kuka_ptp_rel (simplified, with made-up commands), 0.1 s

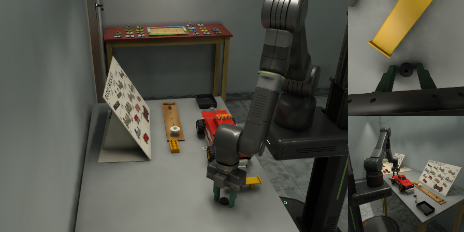R joints -50 53 95 0 31 6, 404 311 15, 0 0 -100, -70 71 0, 42. Torso joints 446. Base. Camera 673 1165 776, -11 -88 -47, -99 13 0

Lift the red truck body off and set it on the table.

PTP_REL {A1 0.05, A2 -1.56, A3 0.17, A4 0.00, A5 1.46, A6 0.50}
